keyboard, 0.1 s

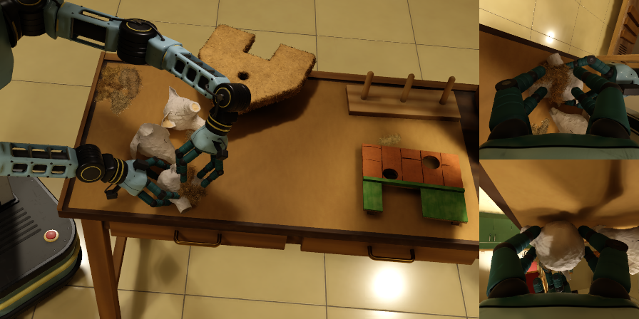R -89 1305 1020, 78 59 20, -25 0 97, 53, tips 19 -34 131, 19 35 131, -19 44 131, -19 -42 131. L -27 1248 1013, -37 86 -36, -88 -45 -16, 39, tips 18 28 131, 19 -27 131, -19 -28 131, -19 28 131. Camera 1342, 5 76 65, 100 -7 0

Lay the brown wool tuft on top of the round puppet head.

R> x16 L> a1 f3 j1
